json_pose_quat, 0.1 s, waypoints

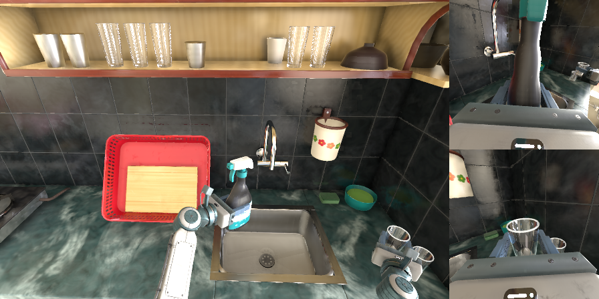R 677 -539 334, 85 -52 -6, -52 -85 0, 58. L 755 -32 415, 63 -76 -18, -77 -64 -1, 56. Head 2 29. Camera 148 1 960, 87 3 -49, 3 -100 0
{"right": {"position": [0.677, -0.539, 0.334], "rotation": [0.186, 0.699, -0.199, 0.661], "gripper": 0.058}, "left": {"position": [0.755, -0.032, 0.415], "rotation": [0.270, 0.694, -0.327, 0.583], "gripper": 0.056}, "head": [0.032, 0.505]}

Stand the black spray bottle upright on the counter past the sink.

{"right": {"position": [0.628, -0.604, 0.258], "rotation": [0.184, 0.703, -0.198, 0.658], "gripper": 0.055}, "left": {"position": [0.754, -0.032, 0.417], "rotation": [0.273, 0.691, -0.330, 0.583], "gripper": 0.049}, "head": [0.032, 0.509]}
